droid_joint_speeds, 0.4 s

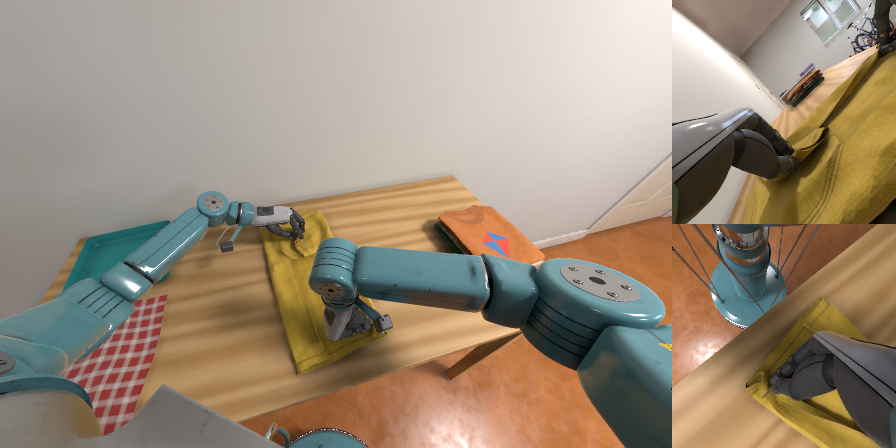R joints 82 -6 -98 91 69 -90 -33, 373 40 24, 45 -51 -73, -49 54 -69, 0, tips 13 42 124, 22 47 124, 2 49 126. L joints 28 43 -15 81 104 -57 -71, 546 279 28, 26 -40 -88, -49 73 -48, 0, tips 15 -39 125, 21 -52 126, 6 -50 125. Torso joints 251. Base. Head 20 46. Camera 167 28 527, 66 24 -72, 34 -94 0

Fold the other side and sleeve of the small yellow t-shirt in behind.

[-0.04, -0.04, 0.01, -0.02, -0.07, -0.05, 0.02, 1.00, 0.000, 0.000, 0.000, 0.000, 0.000, 0.000, 0.000, 0.000, 0.000, -0.04, -0.01, 0.05, -0.05, 0.07, -0.04, -0.13, 1.00, 0.000, 0.000, 0.000, 0.000, 0.000, 0.000, 0.000, 0.000, 0.000, -0.001, 0.000, 0.000, 0.000, 0.00, 0.00]
